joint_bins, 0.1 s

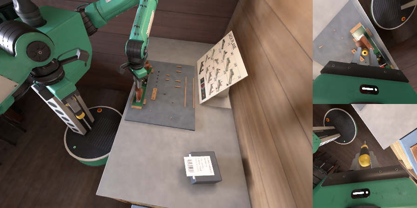R joints 117 60 -78 127 -56 108 5, 375 -257 335, 0 1 -100, 94 -35 -1, 28. L joints 119 26 -116 120 109 -67 136, 452 66 142, -1 -1 -100, -80 61 0, 25. Torso joints 614. Base. Camera 694 -435 716, -15 57 -81, 95 31 4

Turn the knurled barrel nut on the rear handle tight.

128 128 128 128 128 128 128 0 130 127 126 128 130 130 138 57 128 128 128 128
